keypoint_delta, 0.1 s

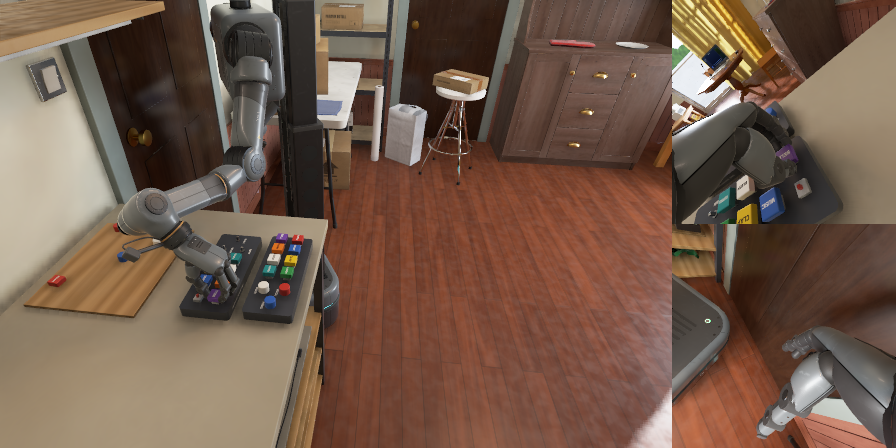R -395 900 1676, 23 97 8, -90 25 -36, 96, tips 17 -13 122, 29 106 123, 6 107 125, -18 107 121. L -256 615 607, 3 100 -2, -99 3 16, 20, tips 16 -28 123, 25 -65 124, 6 -65 123, -14 -43 57. Base. Camera 1468, 0 58 82, 100 -1 0

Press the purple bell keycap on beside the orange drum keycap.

R500500500 L500503500515499499486500504t506462481i499520492m500519491r500500501 B500500500
